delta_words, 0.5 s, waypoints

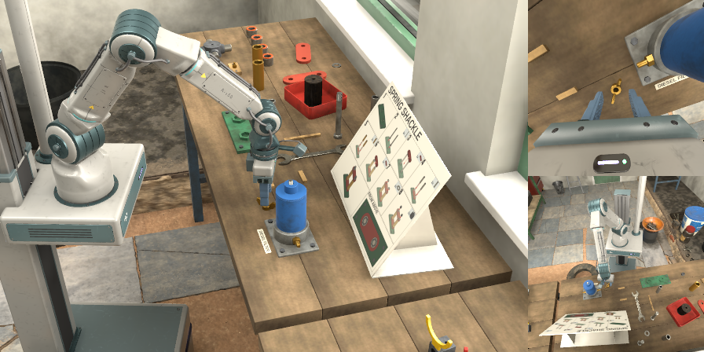R -22 1085 1452, -1 100 0, -12 0 -99, 47. Base. Camera 1129, -1 58 82, 100 2 0

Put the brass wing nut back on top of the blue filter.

R down 29 tipaway 0 B500500500
